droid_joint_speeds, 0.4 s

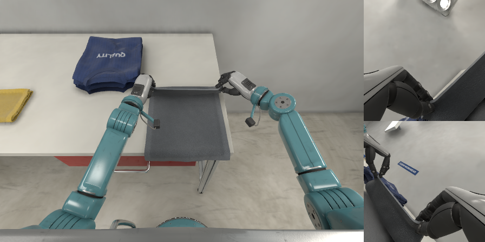R joints 25 17 -11 82 87 -36 -67, 605 -142 896, 54 48 -70, 52 46 72, 0, tips 13 38 125, 21 51 126, 4 50 126. L joints 15 3 -17 96 -15 -22 20, 605 112 896, 70 -12 -70, -69 13 -71, 0, tips 14 -37 125, 20 -50 125, 5 -49 126. Torso joints 318. Base. Head 0 56. Camera 135 0 1361, 56 0 -83, 0 -100 0

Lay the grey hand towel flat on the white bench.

[-0.24, -0.03, 0.08, 0.10, 0.15, 0.02, -0.25, 1.00, 0.000, 0.000, 0.000, 0.000, 0.000, 0.000, 0.000, 0.000, 0.000, -0.24, -0.04, 0.05, 0.06, -0.11, 0.19, 0.00, 1.00, 0.000, 0.000, 0.000, 0.000, 0.000, 0.000, 0.000, 0.000, 0.000, 0.000, 0.000, 0.000, 0.000, 0.00, 0.00]
